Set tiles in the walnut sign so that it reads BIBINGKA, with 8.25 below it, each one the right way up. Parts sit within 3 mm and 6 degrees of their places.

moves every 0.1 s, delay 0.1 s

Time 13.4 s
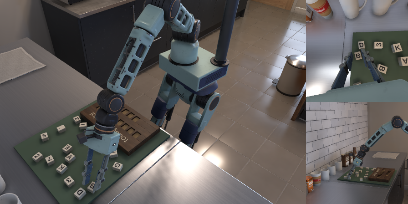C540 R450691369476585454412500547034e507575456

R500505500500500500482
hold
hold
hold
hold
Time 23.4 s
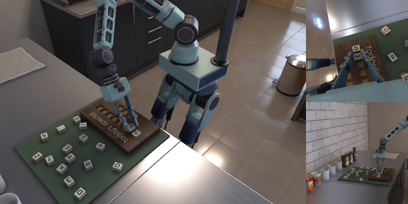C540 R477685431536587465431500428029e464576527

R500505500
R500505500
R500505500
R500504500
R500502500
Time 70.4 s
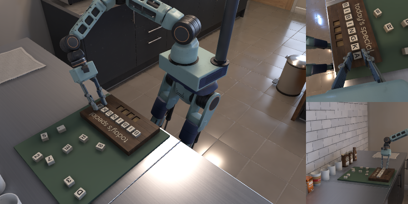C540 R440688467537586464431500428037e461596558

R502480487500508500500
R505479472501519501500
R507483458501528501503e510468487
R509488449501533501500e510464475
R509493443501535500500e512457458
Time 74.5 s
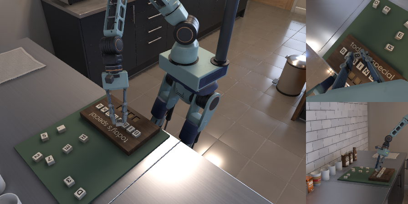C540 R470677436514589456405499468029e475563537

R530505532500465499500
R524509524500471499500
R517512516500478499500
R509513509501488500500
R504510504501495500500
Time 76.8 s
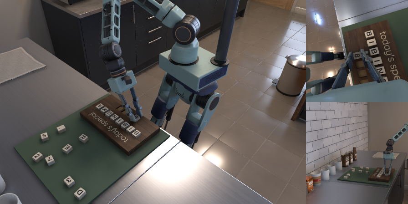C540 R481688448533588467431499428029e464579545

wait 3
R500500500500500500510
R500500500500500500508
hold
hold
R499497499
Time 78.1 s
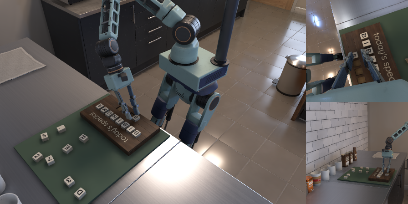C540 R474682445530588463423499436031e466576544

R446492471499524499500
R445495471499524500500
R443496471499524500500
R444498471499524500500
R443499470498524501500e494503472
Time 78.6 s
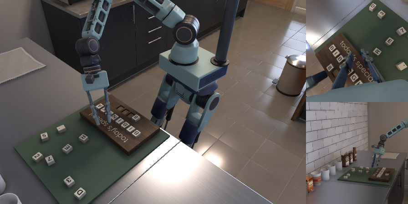C540 R444678429513587453403501475031e464575532

R443500470498524501500
R444502471498525501500
R444504471499525501500
R446505472499525501500
R447508473499526502500
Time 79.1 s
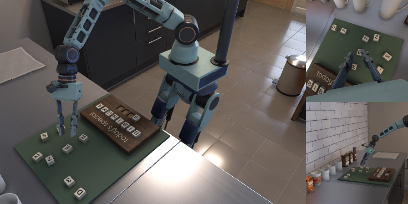C540 R413679413490586450402501520031e462580512

R452511475499525502500
R461513479499522502500
R473515486499517502500
R485516493499510501500
R495514498500504501500
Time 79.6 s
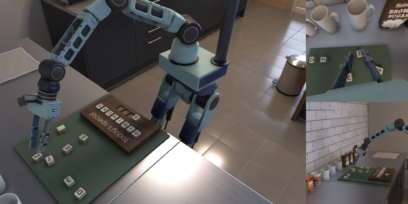C540 R393685401471585455417501555031e463587492

R499507500
hold
hold
hold
hold
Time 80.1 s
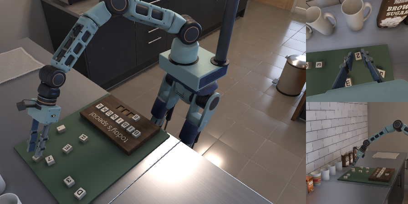C540 R392688401470585456418500557031e463587491

R500505500
R500510500
R500511500
R500510500
R500507500
R500505500500500500484
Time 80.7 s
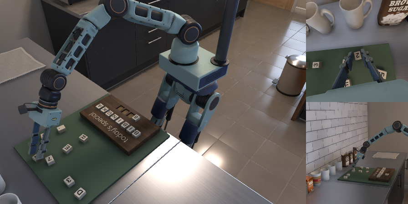C540 R392692401470585456418500557031e462590490

hold
hold
hold
hold
hold
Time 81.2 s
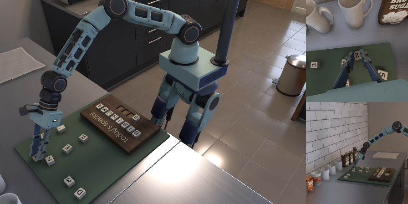C540 R392693401470585456418500557023e462590490

R500498500
R501491501
R504483503500503500500
R513479508500513500500
R522480514501525500500
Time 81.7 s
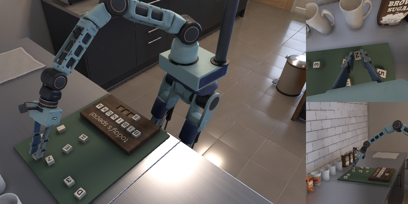C540 R393688402468585457420500560023e467582489

R527482520501534500500
R528485522501537500500e565468454
R530489524501539500500
R533490525502541500500
R535492526501542500500
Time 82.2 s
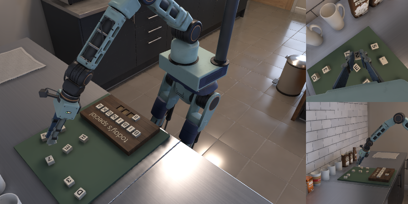C540 R409681414449585485473501596023e501567467

R535493526501541501500
R535496527501542500500
R536497526501542500500
R536498526501541500500
R537499526501541499500
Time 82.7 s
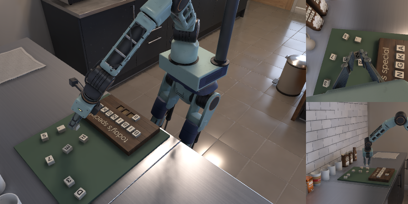C540 R428677428454585525549501587023e519569456

R536500526501541499500
R536501526501541499500
R536501526501542499500
R535501526501542499500
R534502525501542499500
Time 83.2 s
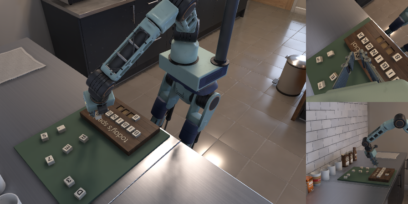C540 R448677443485585550596500528023e519573453

R533504524500542499500
R531505523500542499500
R528505522501541499500
R524506518501536499500
R518507513500530500500
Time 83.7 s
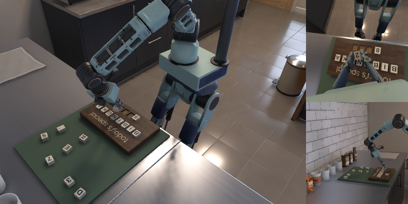C540 R464679455525585546588500453023e513573455

R512508509500520500500
R507509505500510500500
R503507502500505500500
hold
hold
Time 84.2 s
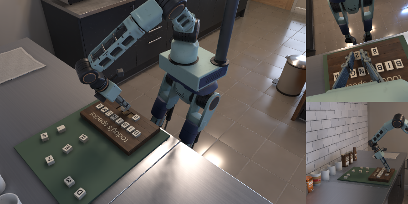C540 R469683459536585538572500431023e511573455

R500500500
hold
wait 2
R501504500501499500500
R501509500
R501509500
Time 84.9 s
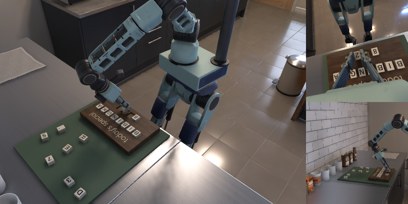C540 R469685459536585539573500432023e511574454

R500506500
R500505500
R500505500
R500505500
R500504500
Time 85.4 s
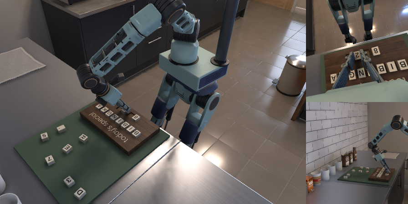C540 R469688459536585539573500432023e511576454

hold
hold
R500500500
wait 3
R500500500500500500510
R500500500500500500508
hold
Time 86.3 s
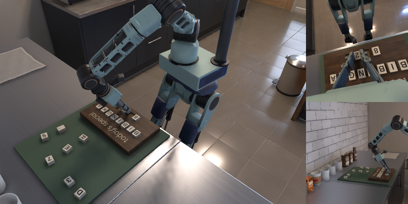C540 R469688459536585539573500432025e510576454

hold
R499497500
R497490499500499500500
R490484496500494500508
R476481491499485500500
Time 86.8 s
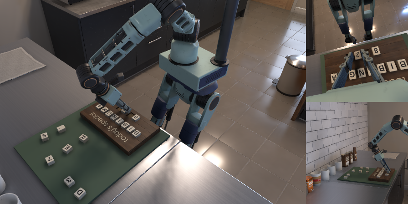C540 R468685459535585539574500433031e511575454

R462483486499476501500
R451487483500470501500
R445492482500468500500
R443496481499467500500
R442499481499467501500
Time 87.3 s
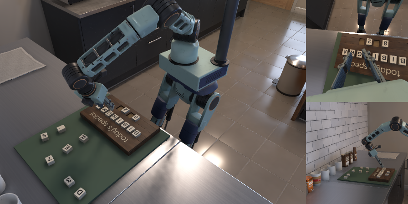C540 R444678450512585551597500477039e505581452

R443501481499467501500
R445505481499466500500
R447507482498466501500
R452510483498468501500
R462514487498472501500
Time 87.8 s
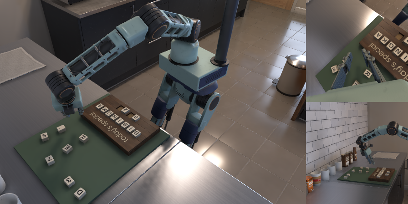C540 R414680439480586546592500539039e496589452

R473517491499479500500
R486516495499488500500
R494514498499495501500
hold
R500502500
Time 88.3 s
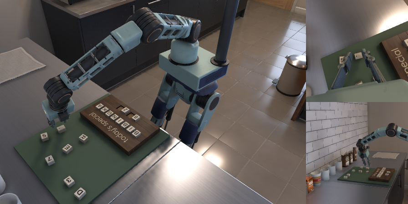C540 R404687436469587539579501562039e494592452

hold
hold
hold
R501505500
R501510501500501499500
R501512501
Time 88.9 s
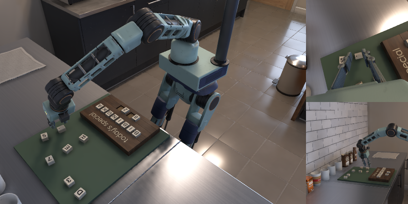C540 R404689436469587539579501562039e494593452

R500511500500500500500
R500508500
R500504500500500500482
R500502500
hold
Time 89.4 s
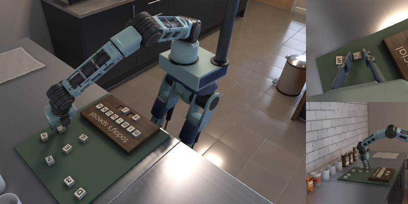C540 R404693436470587539579500561033e493595451

hold
hold
hold
R500499500
R501492500
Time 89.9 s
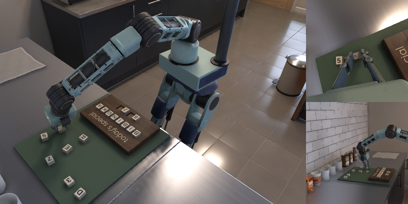C540 R404693436470587539579500561029e493595451

R503483501500497500500
R511477503500487500500
R519477505500475500500
R526480507500466500500
R529486508501461500500
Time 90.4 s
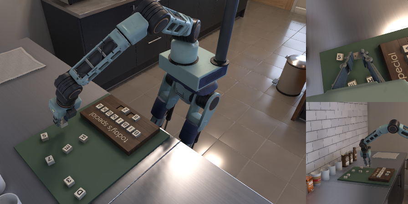C540 R410684438460587529560501580029e505574457

R532491509501459500500
R534493508501459499500
R534494508501460499500
R532496509501461499500
R529498508500465499500
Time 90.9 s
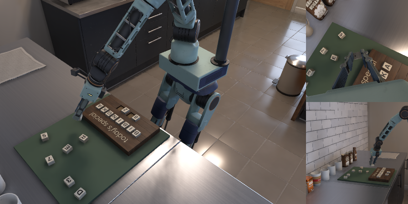C540 R428679442450586493487500599029e515552477

R525498507500469498500
R522499505500473498500
R518499504500478499500
R515500504500482500500
R513500503500484500500
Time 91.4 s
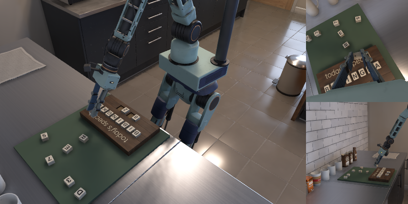C540 R440677445460587470439500579029e508545499

R513500504500484499500
R513500503500483499500
R513501503500483499500
R513501503500484499500
R513501503499484499500
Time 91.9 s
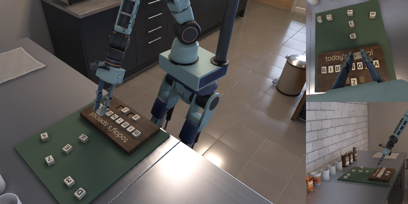C540 R447677447472587460417499556029e498546519

R513500503499483500500e479512542
R515500504499481500500e478517546
R522501505500473499500e469531561
R526501506499465499500e462547572
R527501506499460499500
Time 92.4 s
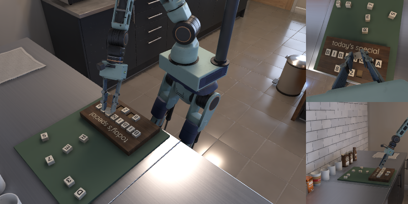C540 R457678450491587452402499518029e483559547

R528502507499459500500
R527504506499459500500
R525505506499460500500
R520507505500466500500
R516508503500472500500
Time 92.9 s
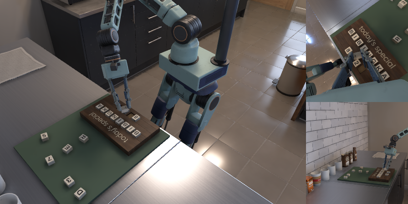C540 R471679454527586457416499446029e467588564

R510510502501482500500
R505510501501492500500
R502506501500497500500
R501502500
R500500500
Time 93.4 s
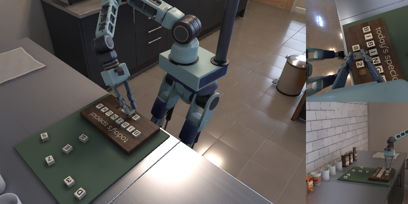C540 R475683455536586465431499428029e463594561

hold
hold
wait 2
R500504500
R500508500e497506499
R500508500500499500500e497506499
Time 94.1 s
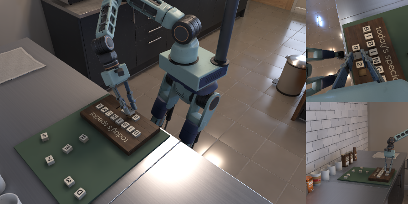C540 R475685455536586465431499428029e462595561

R500506500e498503498
R500505499e499501500
R500505499e499501500
R500505500e499502500
R500504500e499502500
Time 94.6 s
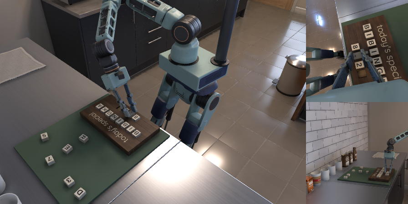C540 R475688454536587465432499427029e461596560

Re499501500
hold
hold
hold
R500501500500500500510
R500501500500500500508
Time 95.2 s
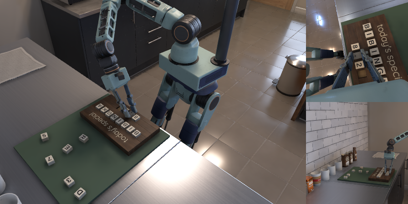C540 R475688455536587465432499427029e461597560

hold
hold
R499496500500501500500
R497489499
R488484496500507500500
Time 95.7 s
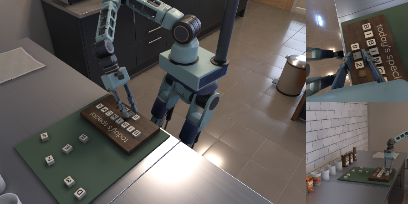C540 R475686454536587465431500428037e461596560

R473482491500517500503
R461484487500525500500e508484501
R452488485500530500500
R448492483499532500500
R446494482499533500500
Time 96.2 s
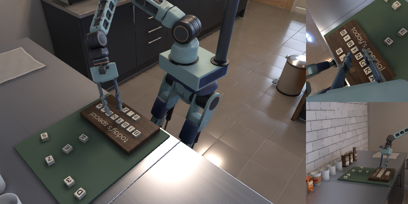C540 R453679447517586453406500467040e465586558

R446497482499533500500
R446499482500532500500
R446500483500533501500e504474459
R445501482500533501500e505474451
R446502483500533501500e506476442
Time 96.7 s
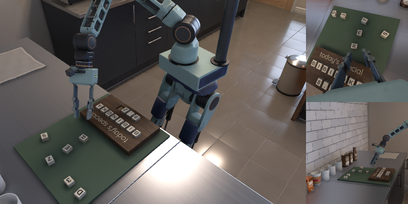C540 R423678437487586451404501527040e467573539

R446503483500534501500e508479435
R448505483500534502500e510486430
R451507484500534502500
R458509486500532502500
R468512490500527502500
